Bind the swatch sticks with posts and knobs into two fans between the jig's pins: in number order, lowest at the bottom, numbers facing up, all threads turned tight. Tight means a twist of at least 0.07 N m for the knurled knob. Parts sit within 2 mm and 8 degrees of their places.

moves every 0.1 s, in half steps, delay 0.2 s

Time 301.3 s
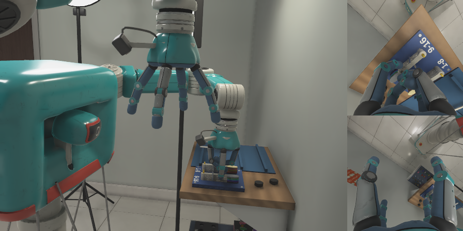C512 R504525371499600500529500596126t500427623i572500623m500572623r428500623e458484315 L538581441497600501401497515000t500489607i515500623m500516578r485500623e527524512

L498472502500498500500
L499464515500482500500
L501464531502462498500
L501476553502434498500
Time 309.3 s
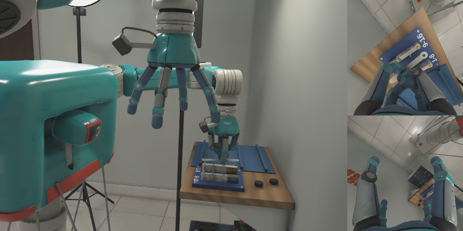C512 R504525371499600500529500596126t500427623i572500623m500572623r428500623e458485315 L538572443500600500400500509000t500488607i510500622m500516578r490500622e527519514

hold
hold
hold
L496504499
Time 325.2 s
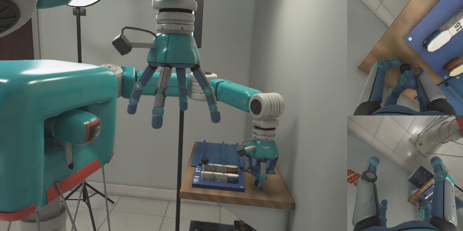C512 R504525371499600500529500596126t500427623i572500623m500572623r428500623e458484315 L565587440500600500401500516000t500488604i521500623m500516578r479500623e529527503

hold
Lt500497497
Lt500498497
L498496500
hold
L498496500t500497497
Lt500497496
Lt500497497
hold
Lt500497498i497500500r503500500
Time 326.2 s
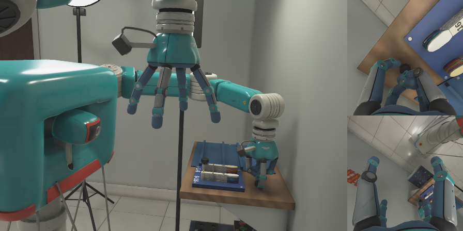C512 R504525371499600500529500596126t500427623i572500623m500572623r428500623e458484315 L565587440500600500401500516000t500488604i521500623m500516578r479500623e529527503

Lt500497498
hold
Li497500500r503500500
Lt500498497i497500500r503500500
Li497500500r503500500
Li497500500
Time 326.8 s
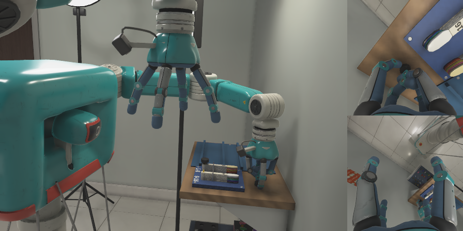C512 R504525371499600500529500596126t500427623i572500623m500572623r428500623e458484315 L565587440500600500401500516000t500488605i518500623m500516578r482500623e529527503

Lt500497497i497500500r503500500
Li497500500
Li496500500r504500500
Li495500498r505500498
Li494500498r506500498
Lt500498497i496500498r505500498
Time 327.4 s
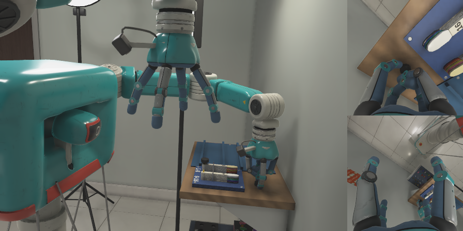C512 R504525371499600500529500596126t500427623i572500623m500572623r428500623e458484315 L565587440500600500401500516000t500488604i517500624m500516578r483500624e529527503

hold
L498496500
L498488500
L498476500
L498460500
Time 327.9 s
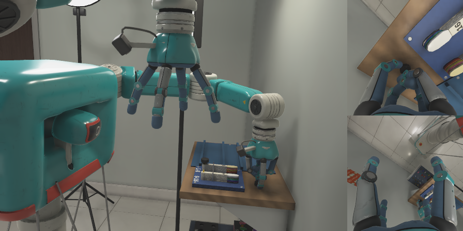C512 R504525371499600500529500596126t500427623i572500623m500572623r428500623e458484315 L565587440500600500401500516000t500488603i517500624m500516578r484500624e529527503

L498446500
L494442499
L486446501
L460460505
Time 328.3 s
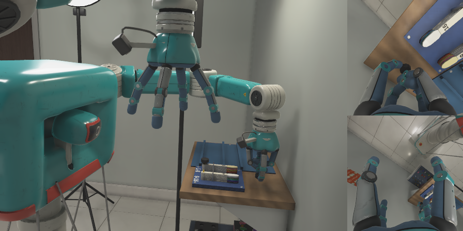C512 R504525371499600500529500596126t500427623i572500623m500572623r428500623e458484315 L565578440500600500401500516000t500488603i517500624m500516578r484500624e529522503

L431472505
L405486506
L391494507
L387498508
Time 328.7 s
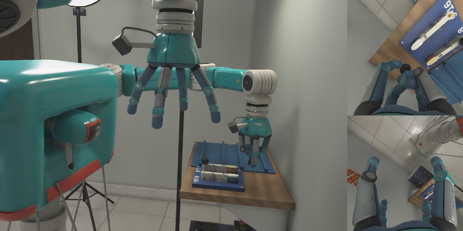C512 R504525371499600500529500596126t500427623i572500623m500572623r428500623e458484315 L554570441501600500401501516000t500488603i517500624m500516578r484500624e528519509

L391498507
L415498506
L444498504
L472498502
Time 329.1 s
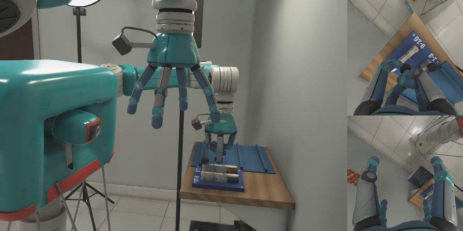C512 R504525371499600500529500596126t500427623i572500623m500572623r428500623e458484315 L531570443501600500401501516000t500488603i517500624m500516578r484500624e526518515

hold
L498498500
hold
hold
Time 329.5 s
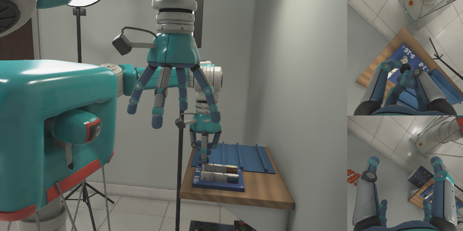C512 R504525371499600500529500596126t500427623i572500623m500572623r428500623e458484315 L526570443500600500401500516000t500488603i517500624m500516578r484500624e526518515

L498504500
L498510500
L500516500
L500520498
L500518498e500502502
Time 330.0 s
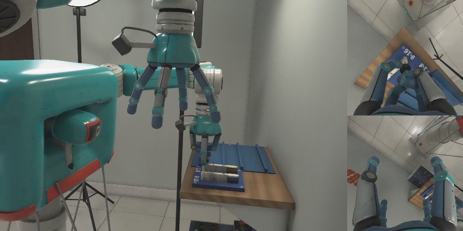C512 R504525371499600500529500596126t500427623i572500623m500572623r428500623e458484315 L526573443500600500401500516000t500488603i517500624m500516578r484500624e526519515

L498514500e500502500
L498508500
L498504500
hold
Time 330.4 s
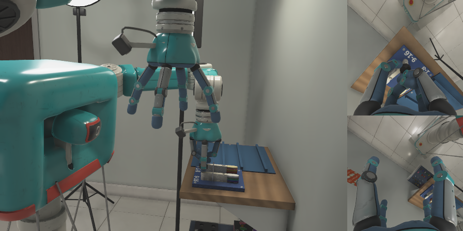C512 R504525371499600500529500596126t500427623i572500623m500572623r428500623e458484315 L526577443500600500401500516000t500488603i516500624m500516578r484500624e527520515

hold
Lt500497497i503500500r497500500
hold
hold
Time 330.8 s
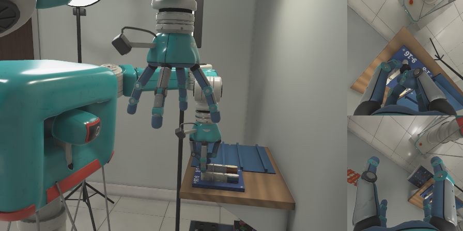C512 R504524371499600500529500596126t500427623i572500623m500572623r428500623e458484315 L526577443500600500401500516000t500488603i517500624m500516578r483500624e527520515

Li503500500r497500500
hold
Lt500497497
Lt500497498i501500499r498500499
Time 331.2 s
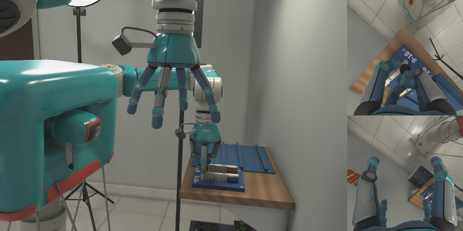C512 R504525371499600500529500596126t500427623i572500623m500572623r428500623e458484315 L526577443500600500401500516000t500488604i520500624m500517578r480500624e526521515

Lt500497498
hold
Lt500497497i501500500
Lt500498497
hold
L498496500500498500500
L498492500500488500500t500497497
L498486500500476498500t500497496
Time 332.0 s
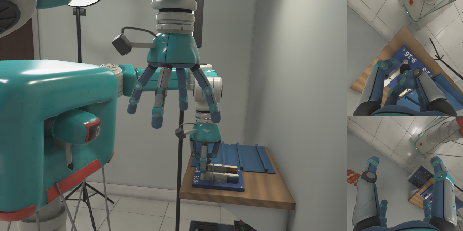C512 R504525371499600500529500596126t500427623i572500623m500572623r428500623e458484315 L526577443500600500401500515000t500488604i521500623m500516578r478500623e527521515

L498478500500460498500t500497497
L498472500500448500500
L500474500500452500500
L498482502500466500500t500497498
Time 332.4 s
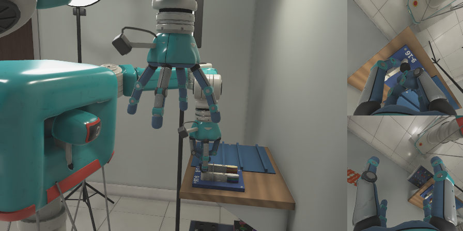C512 R504525371499600500529500596126t500427623i572500623m500572623r428500623e458484315 L526574443501600500400501493000t500488603i521500623m500516578r478500623e526518515

L498490502500484500500t500497498
L498494500
Lt500497497
Lt500498497
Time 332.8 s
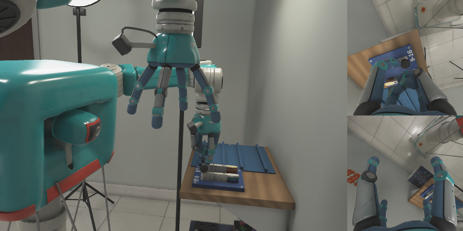C512 R504525371499600500529500596126t500427623i572500623m500572623r428500623e458484315 L526571443500600501404500472000t500488605i521500623m500516578r478500623e526517515

L498498500498496500500t500508508i496500500m500494522r505500500
L498498500498480500500t500532518i501500500m500467542r499500500
L498498500500460500500r499500500
L498498500500430498500t500523509
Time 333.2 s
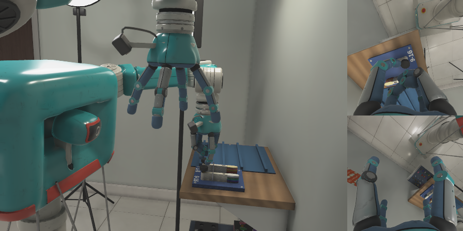C512 R504525371499600500529500596126t500427623i572500623m500572623r428500623e458484315 L526571443500600500406500466000t500498613i520500623m500515589r480500623e526517515

L498498500500404498500t500510503m500477513
L498498502500392500500e500490500
L498498500498388500500t500502501m500493503
L498498500498386498500
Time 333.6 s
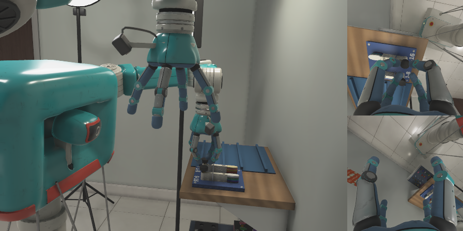C512 R504525371499600500529500596126t500427623i572500623m500572623r428500623e458484315 L526571443500600501445501417027t500521623i522500623m500480622r478500623e526516515

L498498500500386498500t500501500
L498498500500386500500
L498498500498386500500e498490500
L500498500498388498500
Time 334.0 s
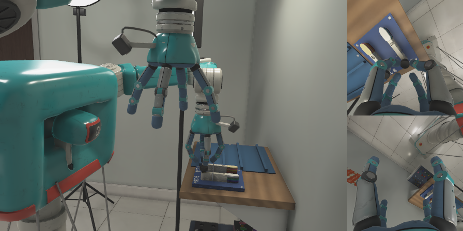C512 R504525371499600500529500596126t500427623i572500623m500572623r428500623e458484315 L526571443500600500526500403031t500522623i522500623m500478623r478500623e526515515

L498496500498388498500
L498496500498386500500
L498498500500386500500
L498498500500386500500e499486494
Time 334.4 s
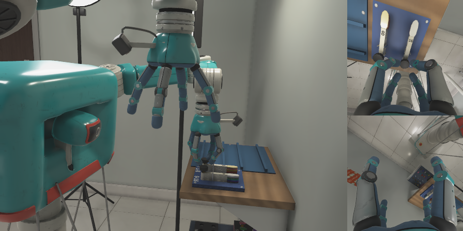C512 R504524371499600500529500596126t500427623i572500623m500572623r428500623e458485315 L526571443500600500589500455031t500522623i522500623m500478623r478500623e526513515

L498498500498386500500
L498500500498388500500
L498504500500388500500
L500514500500392500500
